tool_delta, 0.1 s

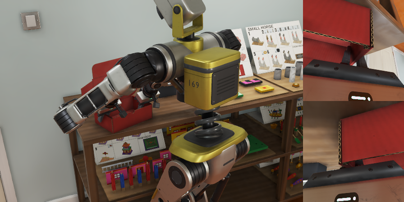R -80 693 1573, -36 83 42, -77 0 -64, 9. L -249 675 1438, -36 82 46, -77 2 -64, 17. Base. Camera 718, -2 38 92, 100 4 0

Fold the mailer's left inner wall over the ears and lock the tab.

R500499502500497500491 L502503503498501501491 B500500500
